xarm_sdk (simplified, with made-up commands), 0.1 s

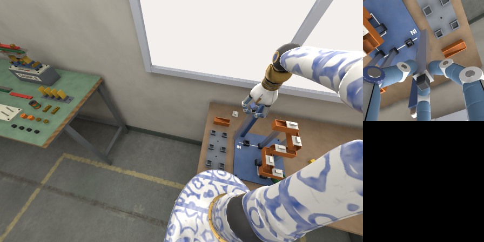R 453 -35 326, 1 0 -100, 87 49 1, 18, tips 0 -18 146, 14 8 145, -15 9 146. Base. Camera 9 168 814, 55 13 -82, 24 -97 0
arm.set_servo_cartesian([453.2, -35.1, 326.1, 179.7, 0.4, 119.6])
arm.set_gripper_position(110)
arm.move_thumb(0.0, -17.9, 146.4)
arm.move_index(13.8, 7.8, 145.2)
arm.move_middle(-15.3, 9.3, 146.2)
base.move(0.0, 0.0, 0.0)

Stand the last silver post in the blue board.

arm.set_servo_cartesian([450.2, -74.0, 325.9, 180.1, 0.5, 119.5])
arm.set_gripper_position(24)
arm.move_thumb(0.0, -9.9, 143.1)
arm.move_index(6.1, 4.0, 141.5)
arm.move_middle(-5.6, 1.6, 140.5)
base.move(0.0, 0.2, 0.0)
